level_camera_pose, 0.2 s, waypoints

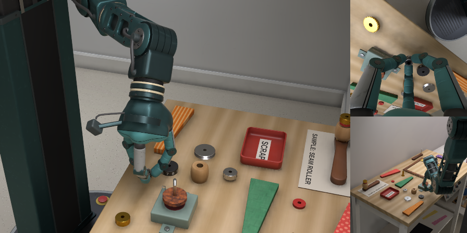R -50 662 796, 0 100 0, 22 0 98, 12, tips 0 -14 153, 13 7 152, -12 7 153. Base. Camera 707, 0 56 83, 100 0 0
R487666449500600500522500598012t500500500i500500500m500500500 B500500500

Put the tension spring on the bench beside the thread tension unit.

R487668449500600500521500598000t500507497i493496497m511496495
